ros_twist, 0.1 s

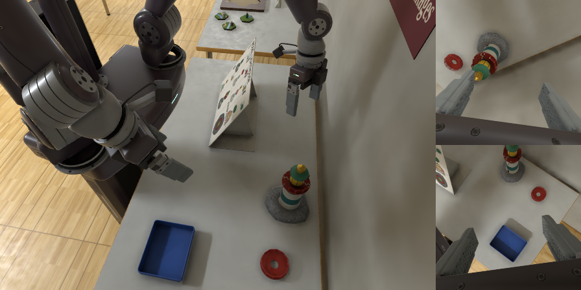R 291 -171 500, 30 37 -88, 84 -54 5, 94. L 488 205 374, 11 -11 -99, 44 90 -5, 94. Base. Camera 501 -413 917, -26 56 -78, 92 39 -3

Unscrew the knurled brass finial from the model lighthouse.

right_twist: {linear: {x: 0.000, y: 0.000, z: 0.000}, angular: {x: 0.00, y: 0.00, z: 0.00}}
right_gripper: {position: 0.094}
left_twist: {linear: {x: 0.035, y: -0.095, z: -0.040}, angular: {x: 0.38, y: -0.26, z: -2.18}}
left_gripper: {position: 0.094}
cmd_vel: {linear: {x: 0.000, y: 0.000}, angular: {z: 0.00}}
